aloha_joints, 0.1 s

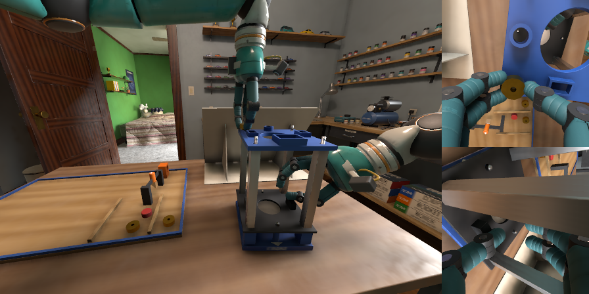R joints 64 46 -57 83 -67 49 119, 523 -15 97, 4 81 -58, 2 58 81, 22, tips 0 -20 145, 12 19 146, -12 19 146. L joints 99 42 -66 78 -88 98 -98, 535 90 238, 0 0 -100, -91 -42 0, 17, tips 0 17 145, 12 -18 146, -12 -16 146. Torso joints 470. Base. Head 19 17. Camera 195 31 286, 90 32 -30, 33 -94 0
[1.723, 0.726, -1.153, 1.360, -1.534, 1.710, -1.705, 0.13, 0.000, 0.017, 0.145, 0.012, -0.018, 0.146, -0.012, -0.016, 0.146, 1.120, 0.799, -0.996, 1.448, -1.164, 0.850, 2.084, 0.17, 0.000, -0.020, 0.145, 0.012, 0.019, 0.146, -0.012, 0.019, 0.146, 0.470, 0.000, 0.000, 0.000, 0.339, 0.301]

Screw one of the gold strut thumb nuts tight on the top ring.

[1.718, 0.728, -1.146, 1.363, -1.538, 1.712, -2.225, 0.01, 0.000, 0.001, 0.138, 0.012, -0.003, 0.141, -0.012, -0.004, 0.141, 1.119, 0.798, -0.996, 1.445, -1.165, 0.850, 2.081, 0.22, 0.000, -0.025, 0.147, 0.012, 0.019, 0.146, -0.012, 0.019, 0.146, 0.470, 0.000, 0.000, 0.000, 0.338, 0.301]
